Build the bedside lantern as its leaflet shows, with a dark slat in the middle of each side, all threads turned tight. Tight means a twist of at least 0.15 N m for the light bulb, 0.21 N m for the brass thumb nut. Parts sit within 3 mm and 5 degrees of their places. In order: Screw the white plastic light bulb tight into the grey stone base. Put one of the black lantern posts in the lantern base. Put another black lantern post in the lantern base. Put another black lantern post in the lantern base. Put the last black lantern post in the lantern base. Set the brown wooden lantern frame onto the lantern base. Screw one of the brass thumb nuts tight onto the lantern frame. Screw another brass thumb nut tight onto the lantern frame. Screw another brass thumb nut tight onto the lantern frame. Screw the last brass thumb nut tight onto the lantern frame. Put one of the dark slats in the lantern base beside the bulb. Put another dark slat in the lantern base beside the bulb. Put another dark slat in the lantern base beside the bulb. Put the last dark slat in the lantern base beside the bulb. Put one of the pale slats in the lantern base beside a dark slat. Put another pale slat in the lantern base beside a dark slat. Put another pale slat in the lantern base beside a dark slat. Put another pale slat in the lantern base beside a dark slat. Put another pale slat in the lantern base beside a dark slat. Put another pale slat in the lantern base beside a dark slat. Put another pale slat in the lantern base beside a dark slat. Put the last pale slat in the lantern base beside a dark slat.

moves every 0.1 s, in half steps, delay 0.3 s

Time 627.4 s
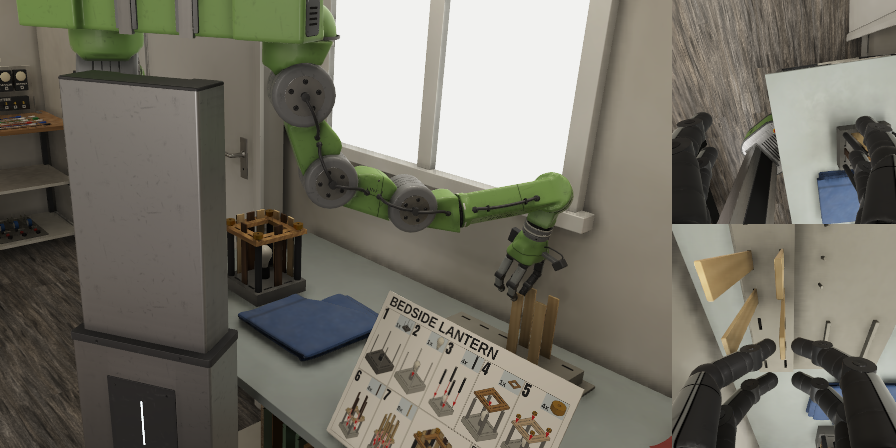C520 R602653591486597521423503436013t518486647i518514647m482514647r482486647e535595562 L363617690500600500585500553126t518574647i518426647m482426647r482574647e378582620

Rt500505500i500495500m500495500r500505500
R499496498t501500500i500499500m500495500r500505500
Rt500510495i500485493m500488494r500513494
R497482500t500519489i500472483m500475484r500525484
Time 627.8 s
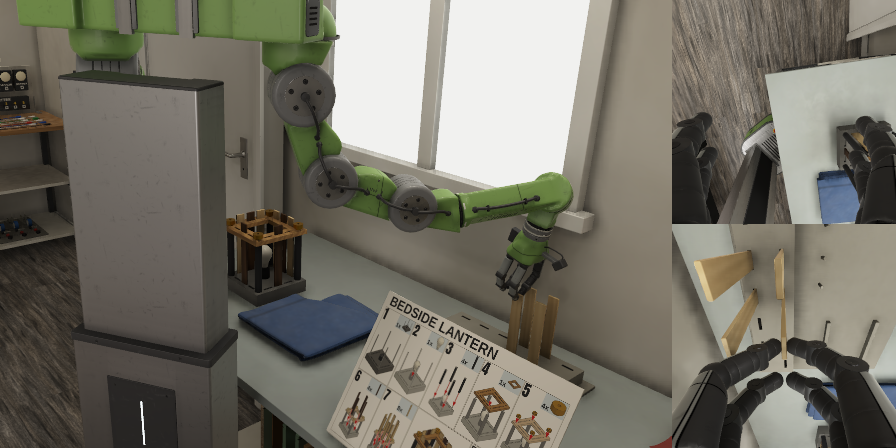C520 R602653591486597521423503436002t518492647i518510647m482508647r482493647e535595562 L363617690500600500585500553126t518574647i518426647m482426647r482574647e378582620

R497460500t500527483i500463474m500466475r500534474
R497430497i500464475
R497404497i500464476
R497384497t500525485m500467477r500533477
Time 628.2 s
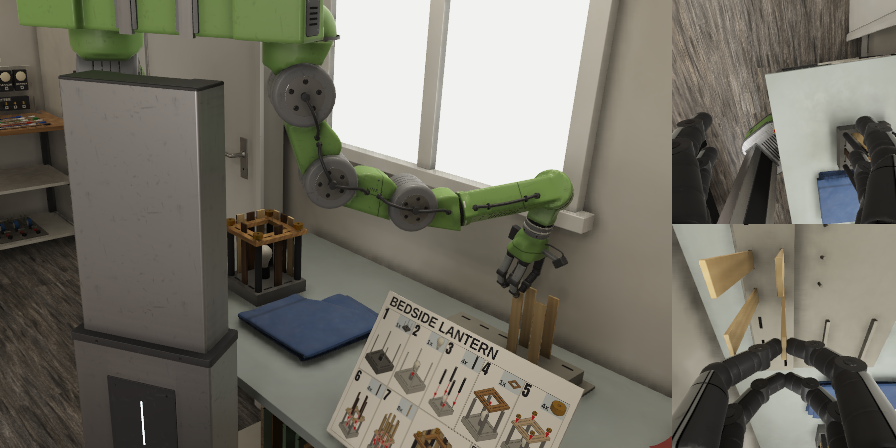C520 R602650591486597522423503436000t518493646i518508646m482505645r482495646e535595562 L363617690500600500585500553126t518574647i518426647m482426647r482574647e378582620

R497374500
R497370500
R497370500500498503500
R486386517
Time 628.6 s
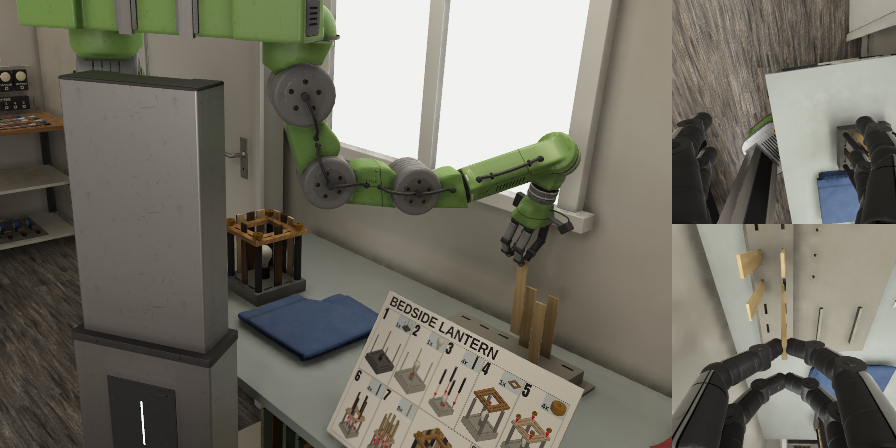C520 R602626591486597522423503436000t518494646i518508646m482505645r482496645e536582562 L363617690500600500585500553126t518574647i518426647m482426647r482574647e378582620

R466414553
R448448584
R437476602
R431494607
